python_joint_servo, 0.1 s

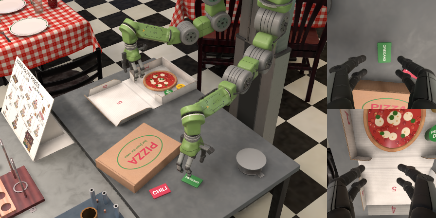R joints 16 -20 83 50 119 150 12, 472 -307 96, 0 0 -100, -1 100 0, 75, tips 18 -45 147, 18 45 147, -18 45 147, -18 -45 147. L joints 16 31 46 24 45 -126 -133, 624 350 80, -1 -1 -100, 95 31 -1, 71, tips 19 44 146, 18 -43 146, -18 -43 146, -18 43 146. Torso joints 676. Base. Camera 1311 1177 1241, -44 -64 -63, -81 58 -3
right.servo_j([0.276, -0.342, 1.450, 0.871, 2.071, 2.609, 0.210])
right.gripper.move(0.075)
right.move_thumb(0.018, -0.045, 0.147)
right.move_index(0.018, 0.045, 0.147)
right.move_middle(-0.018, 0.045, 0.147)
right.move_ring(-0.018, -0.045, 0.147)
left.servo_j([0.277, 0.534, 0.801, 0.420, 0.785, -2.199, -2.328])
left.gripper.move(0.071)
left.move_thumb(0.019, 0.044, 0.146)
left.move_index(0.018, -0.043, 0.146)
left.move_middle(-0.018, -0.043, 0.146)
left.move_ring(-0.018, 0.043, 0.146)
torso.move(0.676)
base.move(0.000, 0.000, 0.000)

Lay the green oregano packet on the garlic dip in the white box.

right.servo_j([0.277, -0.344, 1.452, 0.871, 2.070, 2.611, 0.209])
right.move_index(0.018, 0.046, 0.147)
right.move_ring(-0.018, -0.046, 0.147)
left.servo_j([0.302, 0.620, 0.710, 0.404, 0.748, -2.144, -2.377])
